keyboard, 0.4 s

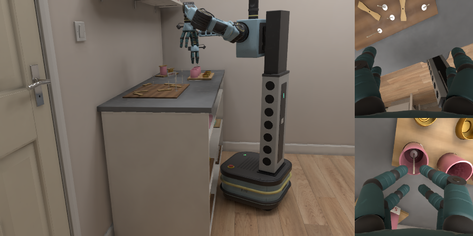R 134 232 2488, 0 100 0, 8 0 -100, 17, tips 18 -17 131, 19 16 131, -19 15 131, -19 -15 131. L 74 77 1948, 0 100 0, 58 0 82, 112, tips 19 66 131, 19 -66 131, -19 -66 131, -19 66 131. Base. Camera 1171, -1 27 96, 100 4 0

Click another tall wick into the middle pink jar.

R> r17 s1 x1
